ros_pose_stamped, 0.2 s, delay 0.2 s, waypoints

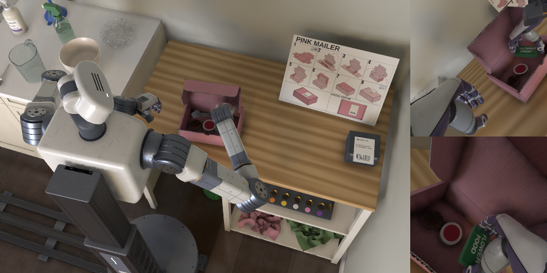R 466 -263 872, -2 0 -100, 99 17 -2, 80, tips 15 0 124, 21 94 126, 4 95 125, -13 94 121, -28 91 108. L 389 -6 963, 10 -3 -99, -95 31 -10, 21, tips 15 -29 124, 21 -65 125, 4 -65 126, -13 -65 121, -28 -68 109. Base. Camera -503 -559 2399, 49 19 -85, 26 -96 -7
right_pose: {position: {x: 0.4662, y: -0.2628, z: 0.8721}, orientation: {x: -0.646, y: -0.763, z: 0.007, w: 0.006}}
right_gripper: {position: 0.0797}
right_thumb: {thumb_x: 0.0149, thumb_y: -0.0003, thumb_z: 0.1243}
right_index: {index_x: 0.0215, index_y: 0.0943, index_z: 0.1256}
right_middle: {middle_x: 0.0041, middle_y: 0.0946, middle_z: 0.1248}
right_ring: {ring_x: -0.0129, ring_y: 0.0943, ring_z: 0.1214}
right_little: {little_x: -0.0275, little_y: 0.0909, little_z: 0.1083}
left_pose: {position: {x: 0.3893, y: -0.0064, z: 0.9633}, orientation: {x: -0.588, y: 0.807, z: -0.041, w: 0.030}}
left_gripper: {position: 0.0209}
left_thumb: {thumb_x: 0.0148, thumb_y: -0.0291, thumb_z: 0.1241}
left_index: {index_x: 0.0215, index_y: -0.0646, index_z: 0.1250}
left_middle: {middle_x: 0.0036, middle_y: -0.0653, middle_z: 0.1257}
left_ring: {ring_x: -0.0125, ring_y: -0.0653, ring_z: 0.1214}
left_little: {little_x: -0.0278, little_y: -0.0677, little_z: 0.1090}
base: {forward: 0.0000, left: 0.0000, turn_left: 0.000}

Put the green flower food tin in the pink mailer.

right_pose: {position: {x: 0.4741, y: -0.2691, z: 0.8214}, orientation: {x: -0.666, y: -0.746, z: 0.001, w: 0.000}}
right_gripper: {position: 0.0651}
right_thumb: {thumb_x: 0.0145, thumb_y: 0.0238, thumb_z: 0.1243}
right_index: {index_x: 0.0215, index_y: 0.0814, index_z: 0.1266}
right_middle: {middle_x: 0.0041, middle_y: 0.0879, middle_z: 0.1248}
right_ring: {ring_x: -0.0119, ring_y: 0.0906, ring_z: 0.1214}
left_pose: {position: {x: 0.3890, y: -0.0062, z: 0.9635}, orientation: {x: -0.589, y: 0.807, z: -0.040, w: 0.030}}
left_gripper: {position: 0.0204}
left_thumb: {thumb_x: 0.0146, thumb_y: -0.0291, thumb_z: 0.1247}
left_index: {index_x: 0.0207, index_y: -0.0652, index_z: 0.1255}
left_middle: {middle_x: 0.0036, middle_y: -0.0653, middle_z: 0.1258}
left_ring: {ring_x: -0.0125, ring_y: -0.0654, ring_z: 0.1214}
left_little: {little_x: -0.0276, little_y: -0.0677, little_z: 0.1089}
